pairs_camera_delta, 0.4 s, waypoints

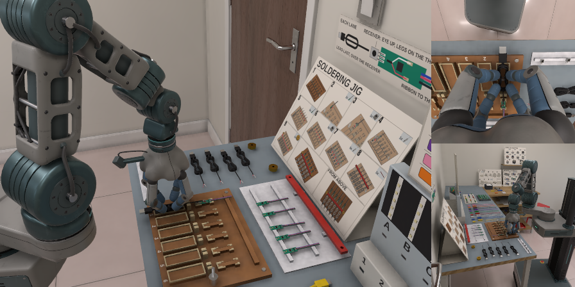R -114 139 936, 1 84 54, 49 -47 73, 24, tips 0 -22 156, 21 0 156, 0 21 156, -21 0 156. Base. Camera 1459, -2 -85 -53

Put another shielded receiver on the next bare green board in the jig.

position x=+0 y=+0 z=+0 grip=-4 thumb thumb_x=+0 thumb_y=-1 thumb_z=+0 index index_x=-1 index_y=+0 index_z=-1 middle middle_x=+0 middle_y=-1 middle_z=-1 ring ring_x=+1 ring_y=+0 ring_z=-1 | base forward=+0 left=+0 turn_left=+0.0
